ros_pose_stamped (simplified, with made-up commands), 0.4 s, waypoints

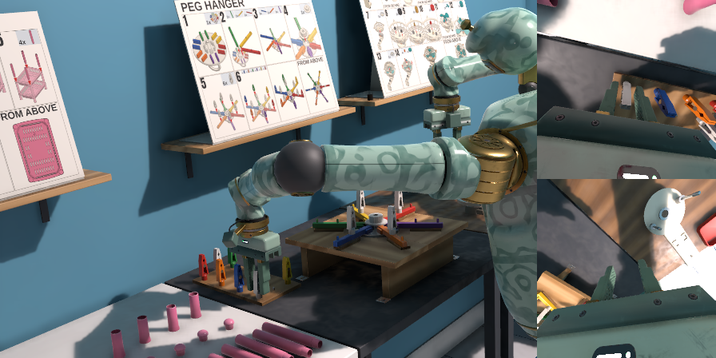R 468 -263 190, 1 -1 -100, -54 -84 0, 40. L 558 377 34, 0 1 -100, 100 -2 0, 28. Base. Camera -442 1325 610, 68 -69 -24, -72 -69 -9
right_pose: {position: {x: 0.4683, y: -0.2629, z: 0.1905}, orientation: {x: 0.960, y: -0.281, z: 0.006, w: 0.002}}
right_gripper: {position: 0.0401}
left_pose: {position: {x: 0.5579, y: 0.3773, z: 0.0336}, orientation: {x: -0.713, y: -0.701, z: -0.003, w: 0.004}}
left_gripper: {position: 0.0282}
base: {forward: 0.0000, left: 0.0000, turn_left: 0.000}

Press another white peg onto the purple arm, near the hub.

left_pose: {position: {x: 0.5568, y: 0.3770, z: 0.0359}, orientation: {x: -0.714, y: -0.701, z: -0.003, w: 0.004}}
left_gripper: {position: 0.0000}
